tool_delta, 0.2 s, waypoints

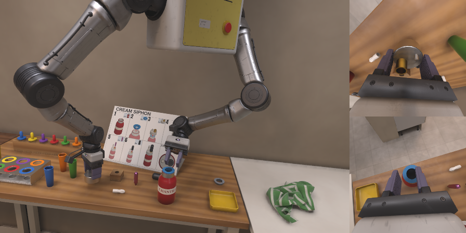R 23 436 815, -22 60 -77, -97 -5 24, 36. L -311 534 858, 0 100 0, -68 0 74, 63. Base. Camera 606, 2 29 96, 100 -7 0

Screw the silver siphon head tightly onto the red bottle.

R473488495478521511540 L473464462500499506490
